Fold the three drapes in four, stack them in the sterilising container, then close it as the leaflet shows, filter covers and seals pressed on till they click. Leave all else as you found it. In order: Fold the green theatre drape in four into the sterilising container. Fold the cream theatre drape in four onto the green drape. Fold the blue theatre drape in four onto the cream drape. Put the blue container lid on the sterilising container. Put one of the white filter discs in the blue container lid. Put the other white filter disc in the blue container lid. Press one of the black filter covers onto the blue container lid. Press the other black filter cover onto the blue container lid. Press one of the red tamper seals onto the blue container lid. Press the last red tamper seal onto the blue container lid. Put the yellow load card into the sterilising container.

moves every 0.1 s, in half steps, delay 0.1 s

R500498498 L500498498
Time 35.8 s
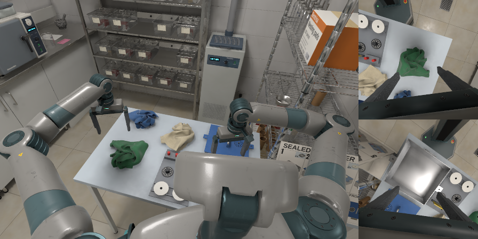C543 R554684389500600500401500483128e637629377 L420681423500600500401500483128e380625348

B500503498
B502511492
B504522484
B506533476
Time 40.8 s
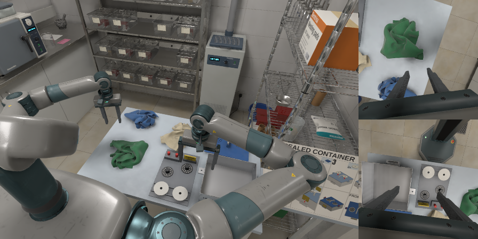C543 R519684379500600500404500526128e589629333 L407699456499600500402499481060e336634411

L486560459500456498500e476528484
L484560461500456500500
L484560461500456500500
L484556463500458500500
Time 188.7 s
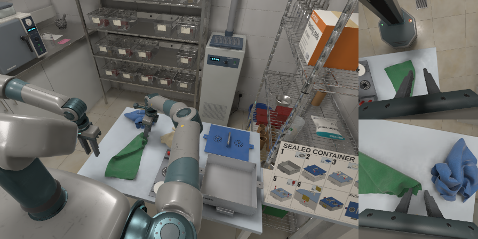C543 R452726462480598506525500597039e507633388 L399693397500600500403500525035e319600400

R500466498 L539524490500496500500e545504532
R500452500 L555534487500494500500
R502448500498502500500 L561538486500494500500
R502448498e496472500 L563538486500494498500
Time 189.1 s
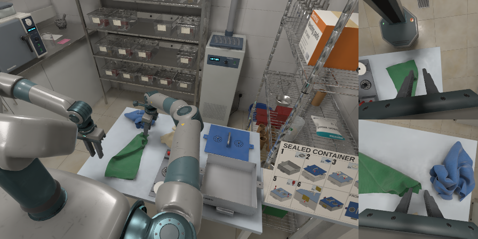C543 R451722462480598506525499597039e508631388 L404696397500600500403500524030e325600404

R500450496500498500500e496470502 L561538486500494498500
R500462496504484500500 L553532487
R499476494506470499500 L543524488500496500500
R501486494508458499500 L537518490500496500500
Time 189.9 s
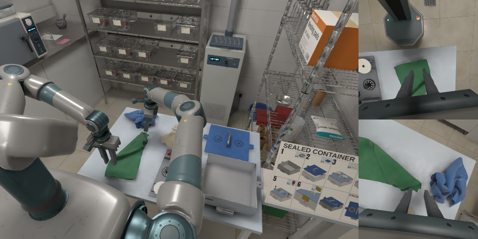C543 R451713462480598505497494600039e510625388 L419706394500600500402500518030e343605414

R499494492510450497500 L531516489
R499494492510450497500 L531514491
R501494492510452497500 L531514491500498498500
R501496492510452497500 L531514491500496498500e533508511
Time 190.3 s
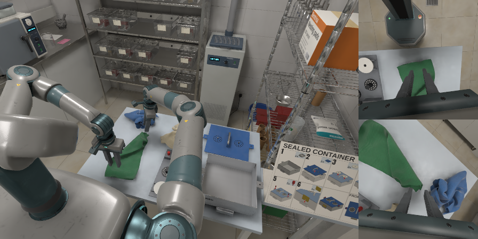C543 R451713461480598505469489595039e510626388 L424708393500600500401500517030e349608416

R501494492512452499500 L531516491e535510511
R499494492512450499500 L531516491500496500500
R501494492510450499500 L531516491
R499494492510450497500 L531514489500496500500
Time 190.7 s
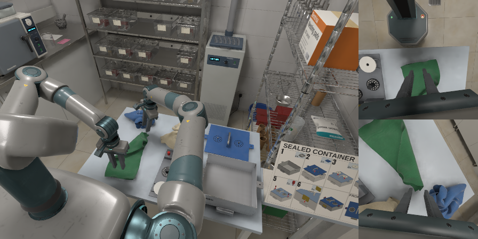C543 R451712460480598505445484582039e512626388 L429711392500600500401500515030e355609418

R499494492510452497500 L529514491
R499494492510452497500 L529516491500496500500
R499494492510452497500 L529516491
R501496492510450497500 L531516489
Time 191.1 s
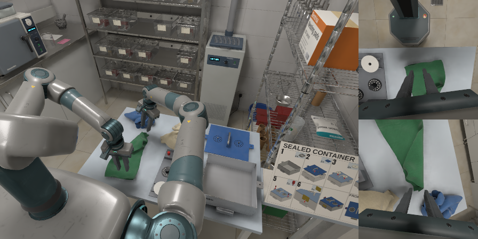C543 R451712460480598505425481563039e512626388 L433714391500600500401500513030e361612419

R501496492510452497500 L529514491500498500500
R501496494508466499500 L523510492
L514504495502498500500
hold
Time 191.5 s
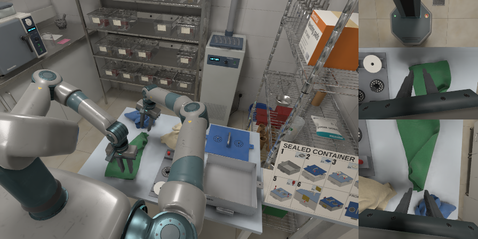C543 R451711459480598505412480543039e513626388 L437716390500600499401500512030e366614420

hold
L500498498500500500500
hold
hold
hold
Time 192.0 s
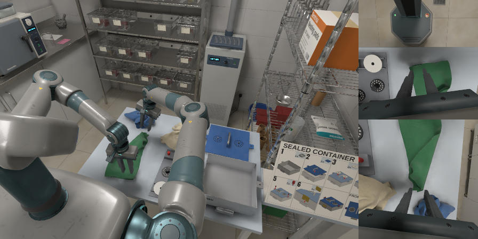C543 R451711459480598505411479542039e513626388 L438716390500600500401500512030e367615420

R504514498499490488493 L512504495
R508530497498480476500 L523510494
R508544499495470466496 L533516493
R508546499495470464500 L536520495
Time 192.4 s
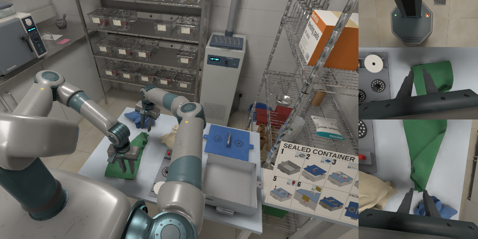C543 R451714459486599503408486536028e510627388 L440717389500600500401500512030e368615421

R508546499495476474500 L526528495
R506544497498488484500 L516536494
R506544497 L506542495e514530501
R502542496 L504542496
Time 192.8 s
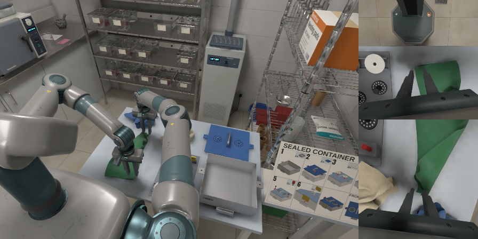C543 R452722460500600499403500525028e496632389 L443722389500600500401500512030e374619421

R502530496 L502530498
hold
hold
hold
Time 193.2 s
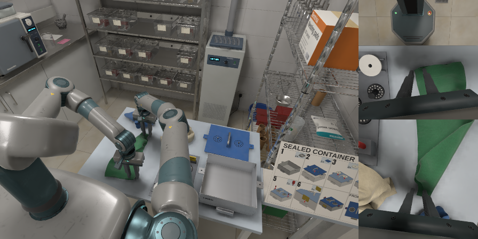C543 R452727460500600500403500525028e494636389 L444727389500600500401500512030e375623421

hold
L502500498
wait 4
R500498496
R502500496 L502502498
R502502496 L502504498
R502504496 L500506498
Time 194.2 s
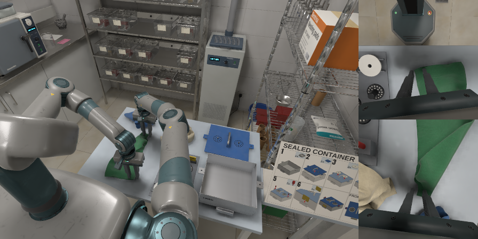C543 R452727459500600500403500525028e494636389 L444727389500600500401500512030e375623421

R502506496 L500506498
hold
R502504496 L502504498
L502506498
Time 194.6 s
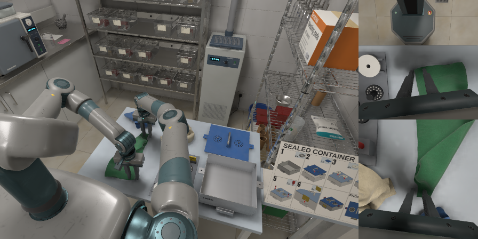C543 R452728459500600500403500525028e494636389 L444728389500600500401500512030e375624421

hold
R502504496
hold
hold
R502504498500498500493 L502504498500500500493
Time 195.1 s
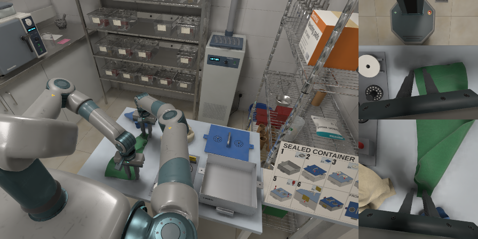C543 R452728459500600500403500525028e494637389 L444729389500600500401500512030e375624421

hold
R504504496500500500493 L502504498500500500493
R504502496
R504502496500500498495 L502504498500498498493
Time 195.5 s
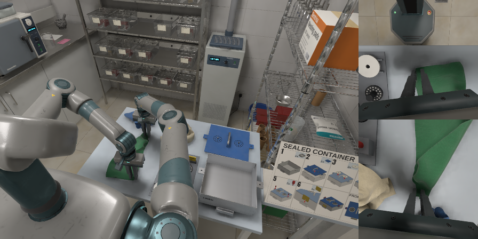C543 R452728459500600500403500524014e494637389 L444729389500600500401499512016e376624421

hold
R502502496500500498497 L500502498500500500497
L500502496500500500500
R504504496 L500504496500500500497
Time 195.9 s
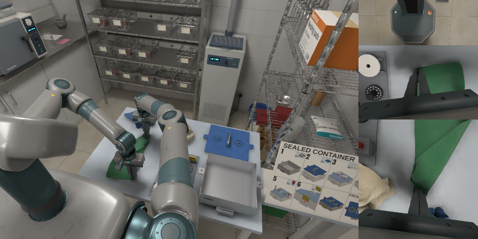C543 R452728459500600500403500525001e494637389 L444728389500600500401500511006e375624421

hold
hold
L502506496
L502504496
L502504496500500500504
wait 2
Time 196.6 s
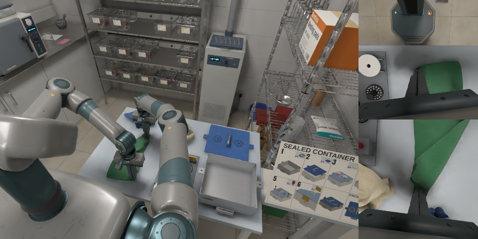C543 R452728459500600500403500525001e494637389 L444728389500600500401500511002e375624421

hold
L500504496
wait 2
L502504498
hold
L502500498
hold
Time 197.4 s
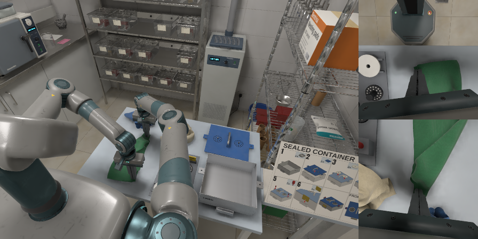C543 R452728459500600500403500525001e494637389 L444728389500600500401500511002e375624421

hold
R504496498
R504488498
hold
R504490496
hold
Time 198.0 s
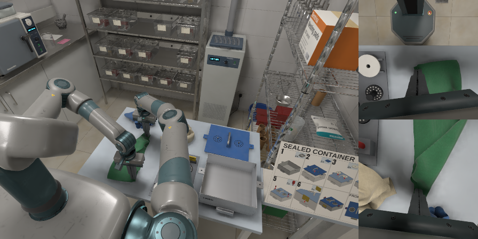C543 R452727460500600500403501525000e494636389 L444728389500600500401500511002e375624421

hold
hold
hold
R498494496503500510526
R496492496506500516500
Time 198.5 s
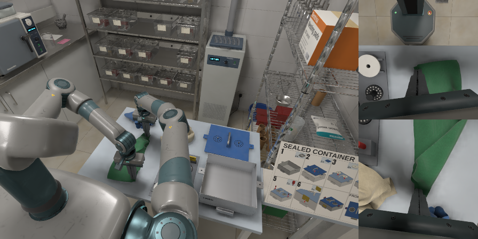C543 R452727459500600500403501525000e494636389 L444728389500600500401500511002e375624421

R498490496506502516500
hold
hold
R500498496500500502500
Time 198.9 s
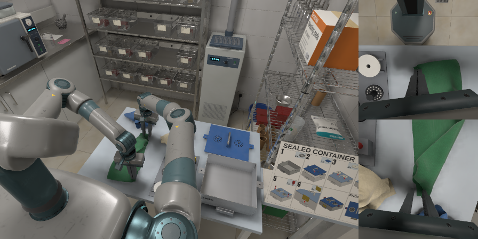C543 R452726459493600502404493525026e501635389 L444728389500600500401500511002e375624421

hold
hold
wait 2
R500502496
R500504496
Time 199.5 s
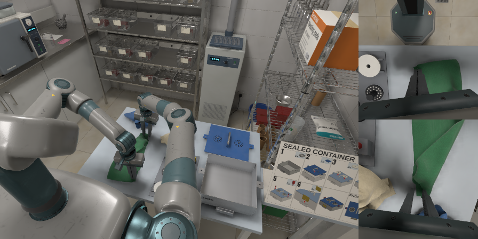C543 R452726459493600502404493525026e501635389 L444728389500600500401500511002e375624421

R500508498
R500508498
R500508498
R502508498
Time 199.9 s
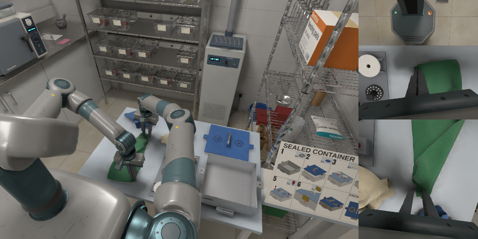C543 R451727459493600502404493525026e501636389 L444728389500600500401500511002e375624421

R502508498
R502508498
hold
hold
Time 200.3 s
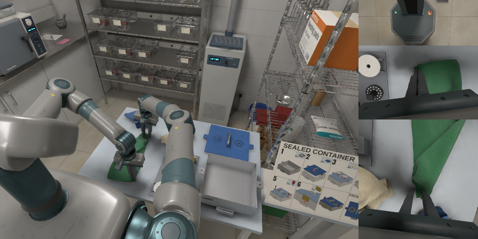C543 R451729459493600502404492525026e500637389 L444728389500600500401500511002e375624421

hold
R502504496500500500493
hold
R502504496500500498493
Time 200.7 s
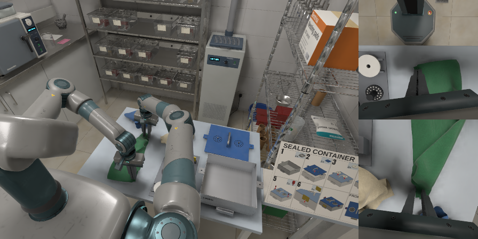C543 R451729459492600502404492525020e500637389 L444728389500600500401500511002e375624421

hold
R502506496500500498495
hold
R502506496500500500497
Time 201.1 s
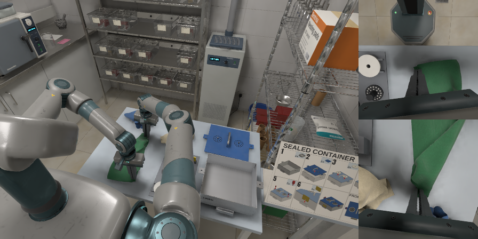C543 R451728459493600502404493525007e500637389 L444728389500600500401500511002e375624421

hold
hold
hold
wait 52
R507486493499500494540 L498490500
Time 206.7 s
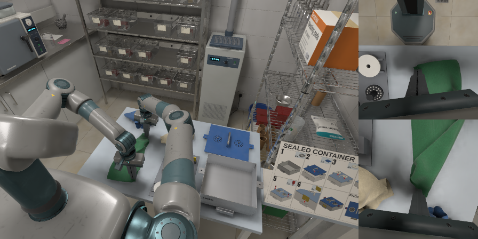C543 R451728459492600502404492525000e500637389 L444728389500600500401500511002e375624421

R511466491499500490540 L496482504
R515446490499500488532 L495474507
R517434488499500488500 L493468507
R526434475498508498500 L489458509500504500500
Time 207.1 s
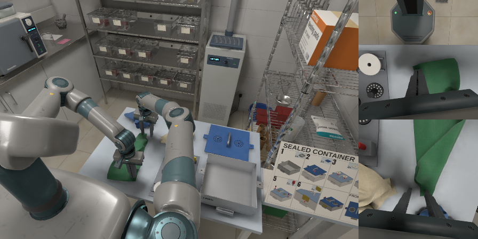C543 R453724459497600501403497525045e500634389 L443726390500600500401500511002e374623421

R533438463499516508500 L487450515500506500500
R540442452500522516500 L486442519500508500500
R541444448500524520500 L486438519500508500500
R541444448500526522500 L484436520500508502500e469446493
